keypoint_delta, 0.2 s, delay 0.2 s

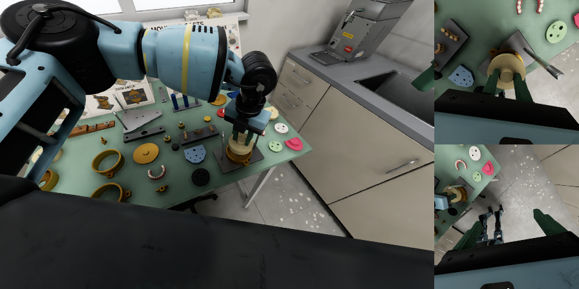R 347 108 180, 0 100 0, 99 0 -14, 110. L 78 364 287, 0 100 0, 85 0 -53, 32. Base. Head 8 54. Camera 1341, 0 81 59, 100 0 0

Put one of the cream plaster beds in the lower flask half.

R500500500 L500520499491501505506501495 B500500500 E499500
